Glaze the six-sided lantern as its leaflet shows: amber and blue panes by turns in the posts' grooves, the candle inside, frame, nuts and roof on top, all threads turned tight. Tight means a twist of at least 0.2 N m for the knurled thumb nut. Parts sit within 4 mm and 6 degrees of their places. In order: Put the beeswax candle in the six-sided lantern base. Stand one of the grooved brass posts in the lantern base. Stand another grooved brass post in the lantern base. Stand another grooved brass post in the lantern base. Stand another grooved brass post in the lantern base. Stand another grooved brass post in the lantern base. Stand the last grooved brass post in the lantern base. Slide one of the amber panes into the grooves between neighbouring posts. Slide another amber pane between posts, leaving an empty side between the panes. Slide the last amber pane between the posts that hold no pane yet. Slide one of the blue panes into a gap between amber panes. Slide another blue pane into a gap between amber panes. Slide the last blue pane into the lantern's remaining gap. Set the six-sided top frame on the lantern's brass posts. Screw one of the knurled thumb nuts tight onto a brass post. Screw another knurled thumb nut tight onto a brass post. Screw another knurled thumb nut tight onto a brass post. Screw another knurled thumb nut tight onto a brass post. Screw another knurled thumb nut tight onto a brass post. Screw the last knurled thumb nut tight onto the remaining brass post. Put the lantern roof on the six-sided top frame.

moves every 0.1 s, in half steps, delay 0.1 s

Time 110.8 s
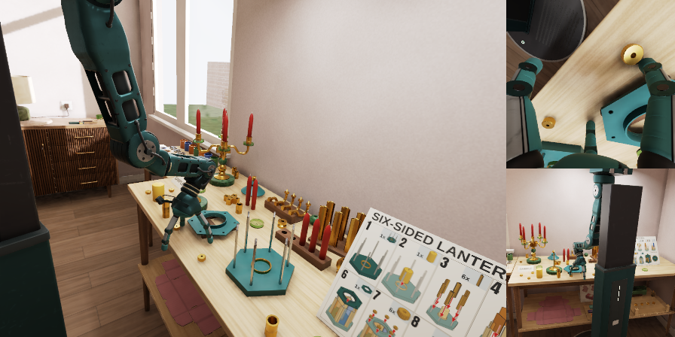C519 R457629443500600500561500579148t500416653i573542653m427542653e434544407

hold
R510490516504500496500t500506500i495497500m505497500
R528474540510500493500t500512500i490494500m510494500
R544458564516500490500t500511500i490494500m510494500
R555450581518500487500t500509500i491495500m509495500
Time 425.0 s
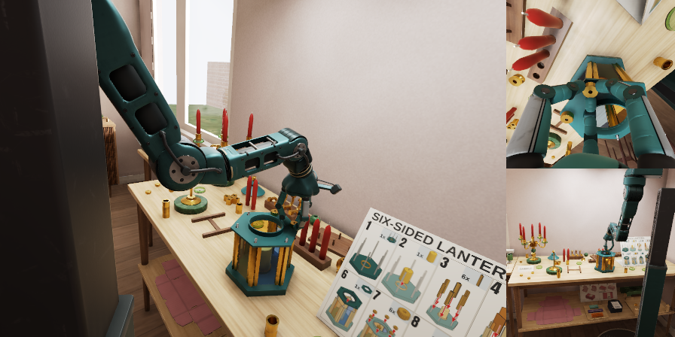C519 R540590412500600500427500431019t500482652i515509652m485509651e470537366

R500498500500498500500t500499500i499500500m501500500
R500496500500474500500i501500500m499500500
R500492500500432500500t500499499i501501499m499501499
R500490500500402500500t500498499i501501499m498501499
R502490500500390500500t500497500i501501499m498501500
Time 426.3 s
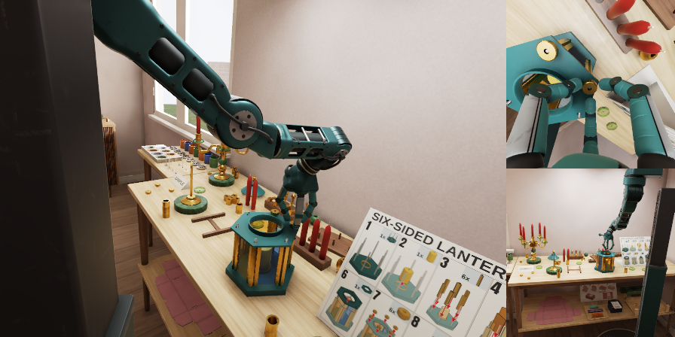C519 R540588412504600499592496460031t500476652i520512652m480512652e497511378

R496496500498388490500
R496498500500388494500
R500498500500388498500
R500500500500388500500
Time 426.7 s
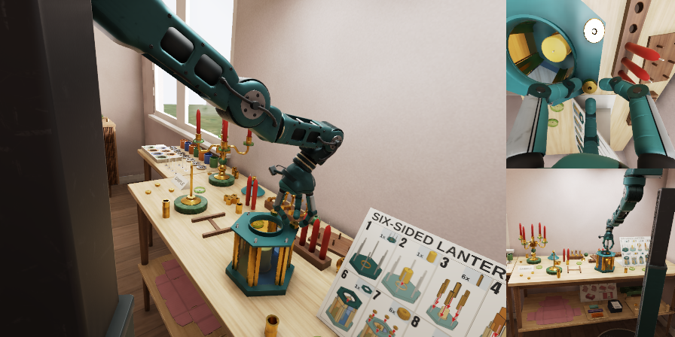C519 R539587412508600504591491541031t500476652i520512652m480512652e497507385

R500504500498388500500
R500510500492388502500
R500510502490388502500
R500510504490388502500
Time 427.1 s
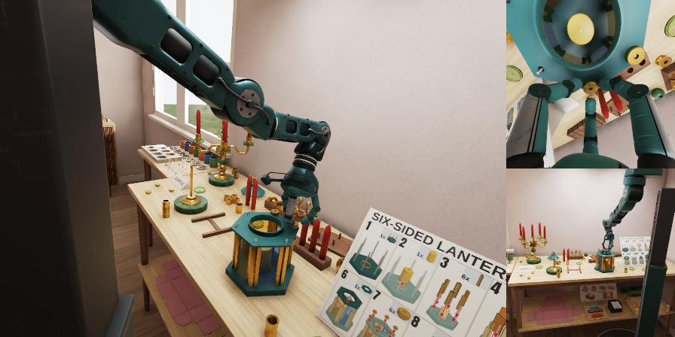C519 R540588412502600506532494595031t500476652i520512652m480512652e492510388

R498510502490414500500
R500504500494456498500
hold
hold
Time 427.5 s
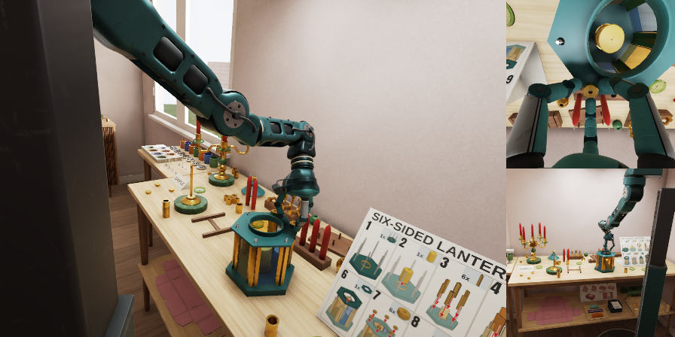C519 R540589412500600501482499598031t500476652i520512652m480512652e487516388

hold
Rt500504500i496497500m504498500
R498500502500502500500
Rt500504500i495497500m504498500
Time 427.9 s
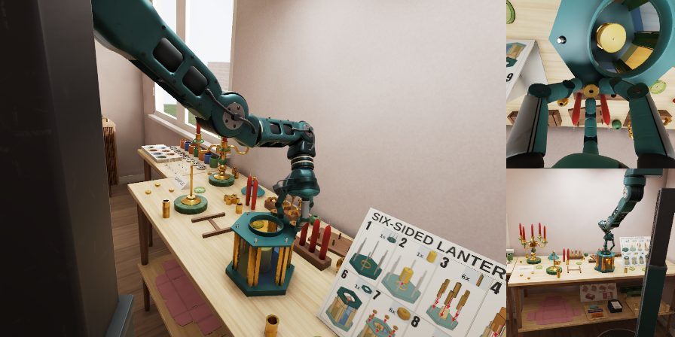C519 R540590412500600501482499598027t500478652i519511653m481511652e487516388

R500500500502510500500i499500500m501499500
R500500500506546500500t500503498i494497497m505497497
R500498498510584500500t500508496i488493493m512493494
R500496498512606498500t500510495i486492492m514492492
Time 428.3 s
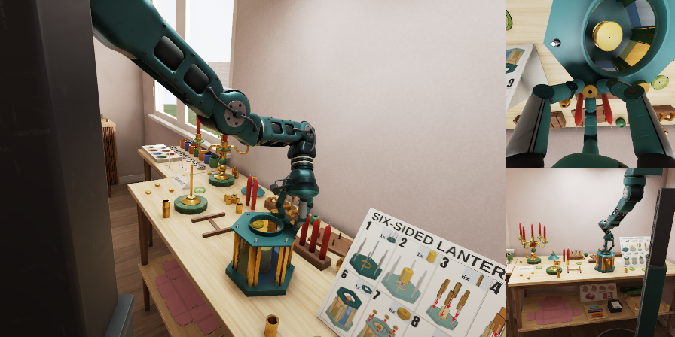C519 R539590412501600504505496600021t500480652i516509652m484509652e492511389

R500496498510612496500t500511495i486492492
R498496498506612496500t500512494i485491491m514492492
R498496500504612498500t500514494i483490490m516491491
R498496500502612500500i482489489m517490490
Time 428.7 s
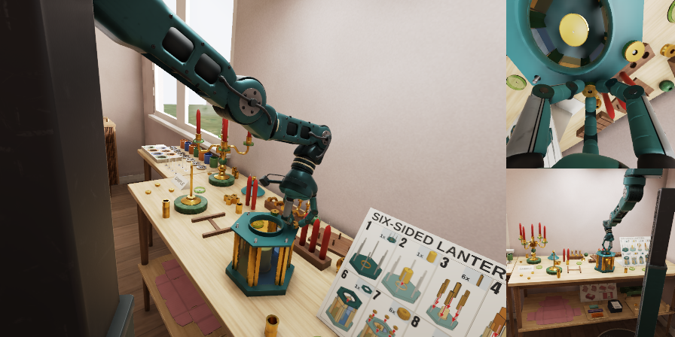C519 R540590412509599507576489564019t500481651i515509651m485509651e496508385

R500496502500612504500
R500498502500612510500
R502498500504612512500
R502498500506612510500
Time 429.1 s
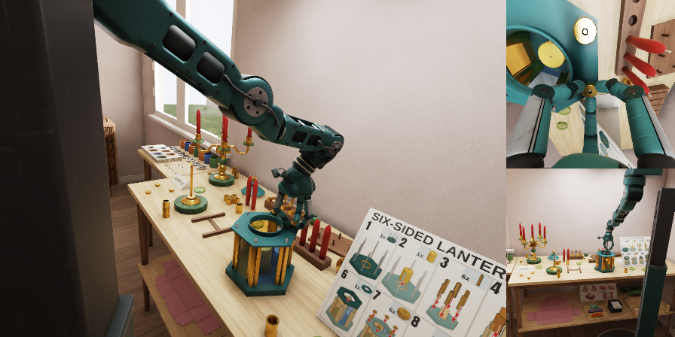C519 R540590412506600499599494487019t500481651i515509651m485509651e499509380

R500498500506612508500
R500500500504612504500
R500500500504612502500
R498498502502612500500t500514493i483489490m516490491
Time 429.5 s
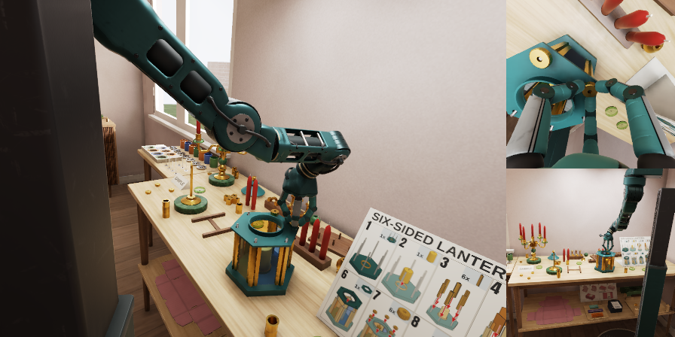C519 R540590412500600499558499418018t500481652i515508651m485508651e489524370

R498498502502612500500
R500500502502612498500i483489490m516490491
R500498502500612498500i483489490m516490491
R500498502500612498500i483489490m516490491
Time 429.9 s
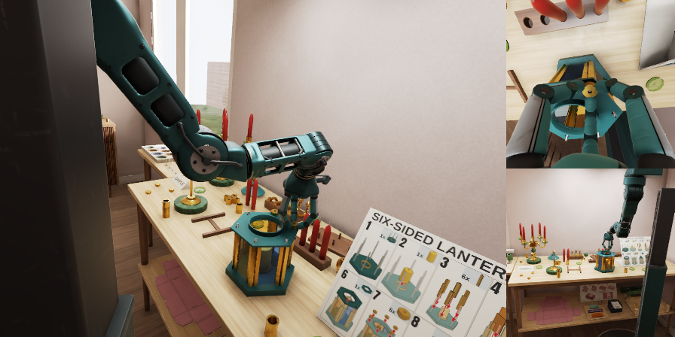C519 R540590412499600500479500402018t500481651i515508651m485508651e475535366

R500498502500606498500i483489490m515490491
R502498502500566498500t500515493i483488490m515490491
R502498504500526498500i485489490m516489490
Ri485489490m517489490
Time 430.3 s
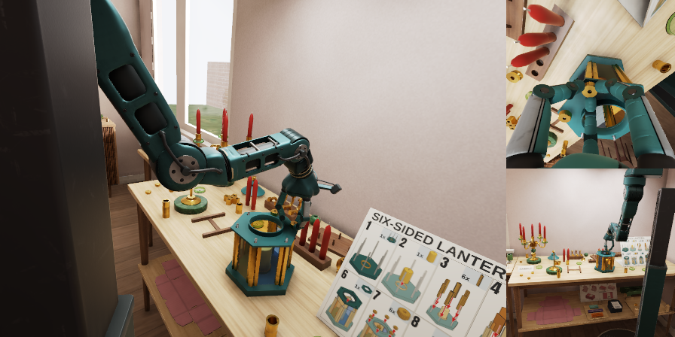C519 R540590412500600501428500431018t500481651i514508651m485509652e470537366

Rt500514493i485489491m517489490
Rt500511495i488492493m513491493
Rt500504499i496497498m505497498
R500498504498492500500t500499500i501500500m499500500
R500496502498458500500t500499500
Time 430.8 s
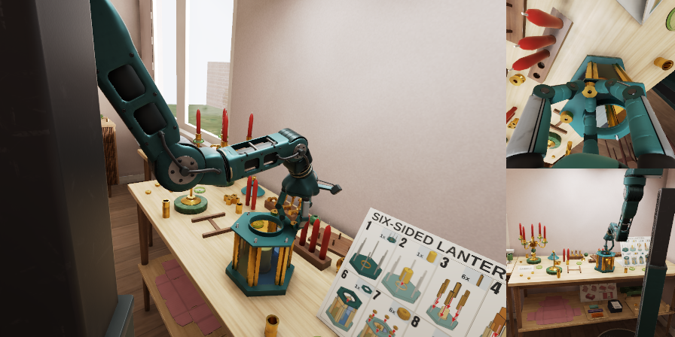C519 R540590412500600501428501431020t500481652i515509652m484509652e470537366

R500494500498422500500t500498499i501500499m499501499
R500496500498404500500t500498499i501500499m498501499
R502500500500400500500t500498500m498501500
R502506500500400502500t500499500
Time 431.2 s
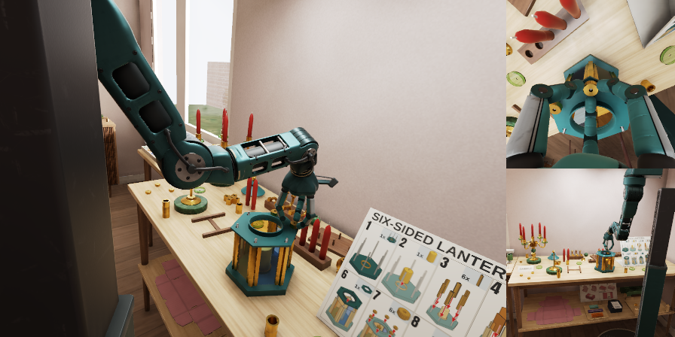C519 R539589412501600500476500403025t500479651i517510652m482510651e477534366

R502508500500406502500
R500504500502440502500i501501500m499501500
R500502500502478500500
hold
